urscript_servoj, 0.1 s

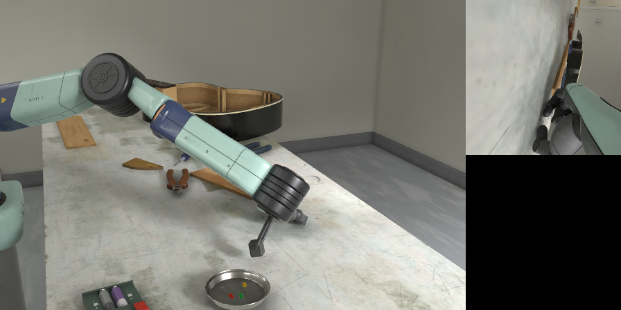R joints -60 78 -31 40 -93 -100 -8, 316 649 3, -29 75 -59, -93 -36 0, 6, tips 17 32 106, 18 63 108, 6 43 74, -10 40 66, -21 39 59. Camera 1204 205 473, -89 31 -32, 33 94 -1
servoj([-1.0476, 1.3550, -0.5381, 0.7063, -1.6240, -1.7406, -0.1463])
rq_move(239)
set_thumb([0.017, 0.032, 0.106])
set_index([0.018, 0.063, 0.108])
set_middle([0.006, 0.043, 0.074])
set_ring([-0.010, 0.040, 0.066])
set_little([-0.021, 0.039, 0.059])

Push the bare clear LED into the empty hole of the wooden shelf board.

servoj([-1.0473, 1.3560, -0.5377, 0.7053, -1.6237, -1.7402, -0.1463])
rq_move(250)
set_thumb([0.018, 0.036, 0.106])
set_index([0.019, 0.058, 0.108])
set_middle([0.006, 0.044, 0.074])
